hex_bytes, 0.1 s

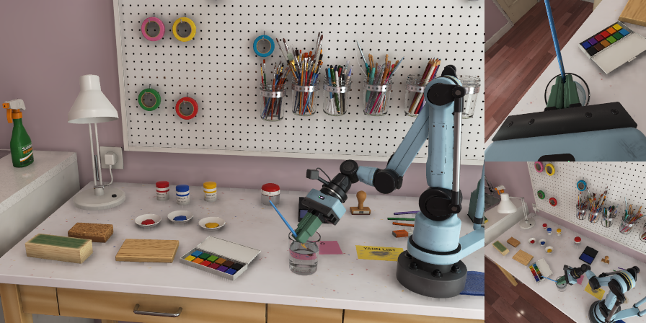R 144 561 1105, -63 64 -44, -58 0 82, 6. Camera 1455, 0 31 95, 100 0 0

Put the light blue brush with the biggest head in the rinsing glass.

7E1800814800800800EEA
